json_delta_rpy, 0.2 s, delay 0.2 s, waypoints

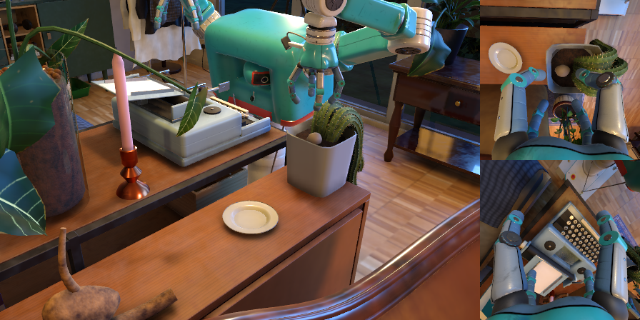R 419 20 320, 0 0 -100, 0 100 0, 126, tips 0 -73 123, 72 0 123, 0 72 123, -72 0 123. L 409 484 226, -2 -1 -100, -69 -72 2, 63, tips 0 40 124, 37 0 123, 0 -37 123, -37 0 123. Camera 1173 1027 576, -62 -62 -48, -72 70 1

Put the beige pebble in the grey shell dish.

{"right": {"position": {"x": -0.7, "y": 0.0, "z": -0.2}}, "left": {"position": {"x": 4.0, "y": 7.5, "z": -8.4}, "rotation": {"roll": 0.0, "pitch": 0.1, "yaw": -3.5}, "grip": 0.49, "thumb": {"thumb_x": 0.0, "thumb_y": -2.0, "thumb_z": 0.0}, "index": {"index_x": 1.0, "index_y": 0.0, "index_z": 0.0}, "middle": {"middle_x": 0.0, "middle_y": -1.0, "middle_z": 0.0}, "ring": {"ring_x": -1.0, "ring_y": 0.0, "ring_z": 0.0}}}
